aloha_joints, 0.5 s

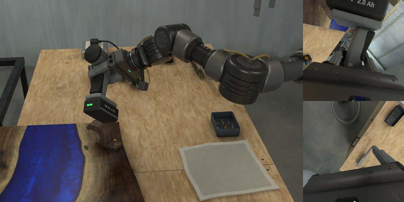R joints 156 -6 -116 96 -41 61 -155, 385 49 340, 0 0 -100, 0 100 0, 110. L joints 133 79 -124 94 -52 -33 67, 594 702 247, 72 48 -50, 5 68 73, 59. Torso joints 776. Camera -240 1454 851, 54 -66 -52, -77 -64 0
[2.326, 1.371, -2.164, 1.632, -0.904, -0.574, 1.167, 0.53, 2.721, -0.110, -2.033, 1.684, -0.709, 1.057, -2.700, 1.00, 0.776]

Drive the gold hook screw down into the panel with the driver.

[2.269, 1.712, -2.172, 1.767, -0.223, -0.660, 0.167, 0.45, 2.723, -0.103, -2.030, 1.694, -0.709, 1.052, -2.697, 1.00, 0.777]
